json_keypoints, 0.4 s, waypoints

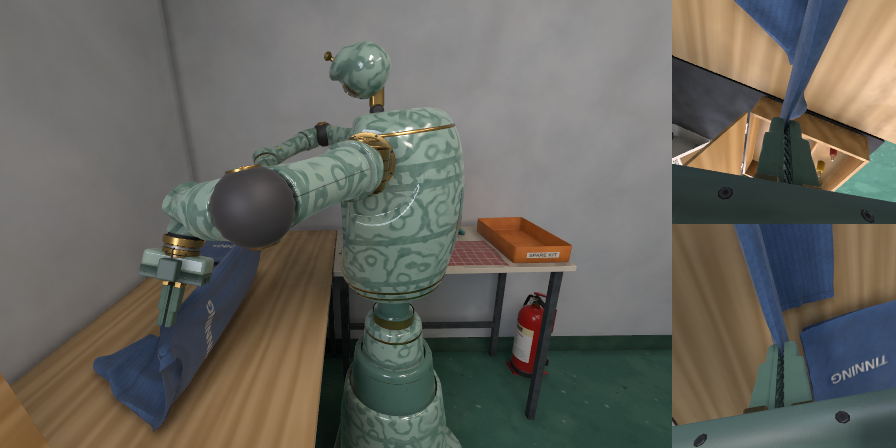R 511 -161 1031, 24 5 -97, 95 20 25, 3. L 376 455 1027, 14 38 -91, -95 -21 -24, 3. Base. Camera -57 860 1357, 24 -92 -31, -97 -24 -4
{"right": {"points": [482.6, -167.4, 1147.5, 500.4, -163.2, 1028.3, 522.6, -158.5, 1034.1]}, "left": {"points": [358.8, 408.9, 1137.0, 365.0, 452.1, 1024.6, 387.2, 457.1, 1030.2]}, "base": [0.0, 0.0, 0.000]}

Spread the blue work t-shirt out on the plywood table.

{"right": {"points": [508.4, -175.9, 1147.7, 528.9, -171.9, 1029.1, 548.0, -168.2, 1034.2]}, "left": {"points": [396.4, 403.3, 1137.8, 402.6, 446.4, 1025.3, 426.4, 451.2, 1031.2]}, "base": [-26.7, -1.7, 0.015]}
